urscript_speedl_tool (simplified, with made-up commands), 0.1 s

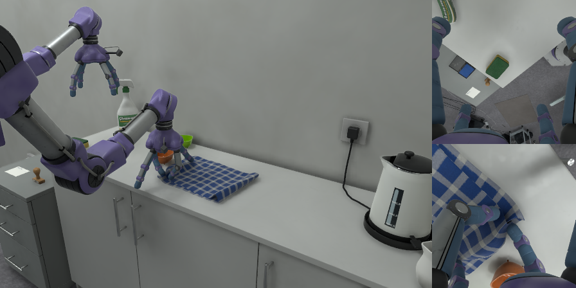R -181 581 1158, 0 100 0, -79 -1 62, 23, tips 0 -23 177, 136 0 166, 0 19 176, -137 0 165. L -503 327 1450, 0 100 0, 82 0 -58, 195, tips 0 110 179, 110 0 179, 0 -110 179, -110 0 179. Camera 600, 0 37 93, 100 0 0

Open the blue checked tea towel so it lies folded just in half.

right: speedl(in_tool([0.010, 0.001, -0.002, 0.00, 0.00, 0.00]), a=5)
right: rq_move(196)
right: set_thumb([0.000, 0.018, -0.001])
right: set_index([0.005, 0.000, -0.009])
right: set_middle([0.005, -0.037, -0.003])
right: set_ring([0.000, 0.000, 0.000])
left: speedl(in_tool([0.000, 0.000, 0.000, 0.00, 0.00, 0.00]), a=5)
left: rq_move(0)
left: set_thumb([0.000, 0.000, 0.000])
left: set_index([0.000, 0.000, 0.000])
left: set_middle([0.000, 0.000, 0.000])
left: set_ring([0.000, 0.000, 0.000])
